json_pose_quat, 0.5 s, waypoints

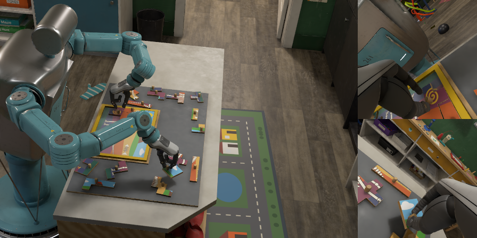R 665 -252 84, 1 0 -100, 99 -11 1, 0, tips 15 37 124, 16 60 125, 7 43 68. L 413 109 66, -1 -1 -100, 99 16 -1, 10, tips 15 -29 125, 15 -64 126, 7 -44 69. Base. Camera 766 -1509 1271, -5 79 -61, 99 10 6
{"right": {"position": [0.665, -0.252, 0.084], "rotation": [0.004, 0.746, 0.666, 0.001], "gripper": 0.000, "thumb": [0.015, 0.037, 0.124], "index": [0.016, 0.060, 0.125], "middle": [0.007, 0.043, 0.068]}, "left": {"position": [0.413, 0.109, 0.066], "rotation": [0.002, 0.648, 0.762, -0.006], "gripper": 0.010, "thumb": [0.015, -0.029, 0.125], "index": [0.015, -0.064, 0.126], "middle": [0.007, -0.044, 0.069]}, "base": [0.000, 0.000, 0.000]}

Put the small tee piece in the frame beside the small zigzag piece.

{"right": {"position": [0.560, -0.151, 0.084], "rotation": [-0.001, 0.899, 0.438, 0.000], "thumb": [0.015, 0.041, 0.123], "index": [0.016, 0.055, 0.124]}, "left": {"position": [0.482, 0.150, 0.074], "rotation": [0.000, 0.316, 0.949, -0.004], "gripper": 0.014, "thumb": [0.015, -0.027, 0.124], "index": [0.015, -0.067, 0.125], "middle": [0.007, -0.044, 0.072]}}
